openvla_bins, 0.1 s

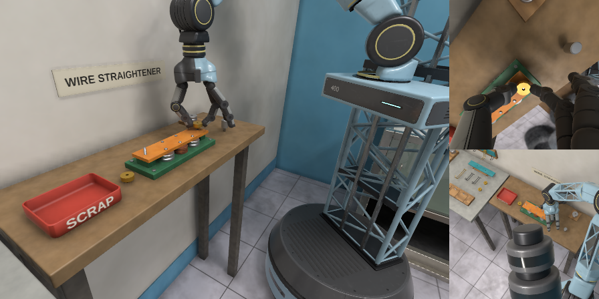R -79 -87 710, 0 90 44, 98 -9 19, 23, tips 0 -25 175, 30 95 177, 0 21 177, -30 95 176. Camera 307, 4 -90 -43

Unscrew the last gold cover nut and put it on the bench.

128 127 127 130 125 127 13 128 128 128 128 128 128 128 128 128 128 128 128
